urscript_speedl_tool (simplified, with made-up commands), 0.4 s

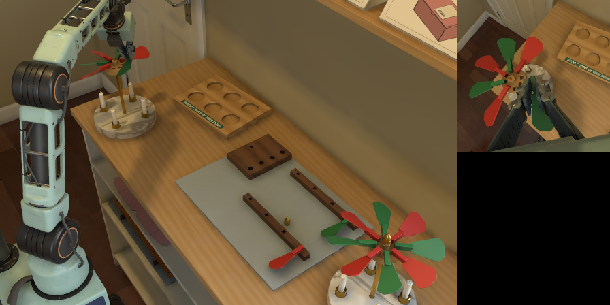R -310 883 1433, 3 86 51, 100 1 -7, 9. Base. Camera 2019, -1 67 75, 100 2 0

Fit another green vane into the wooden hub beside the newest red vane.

speedl(in_tool([0.000, -0.066, 0.002, -0.04, -0.07, -0.03]), a=5)
rq_move(255)
set_base([0.000, 0.000, 0.000])
